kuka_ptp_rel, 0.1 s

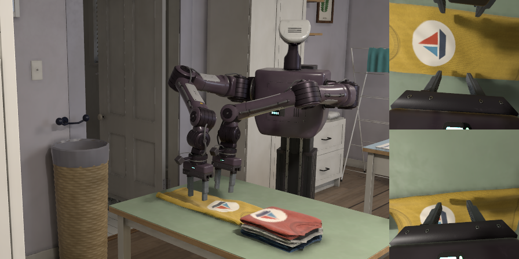R joints 105 33 -125 87 -64 14 -16, 539 -214 858, 0 0 -100, -36 -93 0, 60. L joints 97 -16 -109 78 -69 4 164, 406 -162 857, 11 -4 -99, -36 -93 0, 60. Torso joints 699. Base. Camera 2254 515 1455, -90 -39 -19, -40 92 1

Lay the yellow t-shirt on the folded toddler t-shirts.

R: PTP_REL {A1 -0.72, A2 -0.19, A3 -0.08, A4 -0.37, A5 0.49, A6 -0.38, A7 -0.04}
L: PTP_REL {A1 -0.80, A2 -0.23, A3 -0.57, A4 -0.53, A5 0.47, A6 -0.50, A7 -0.26}
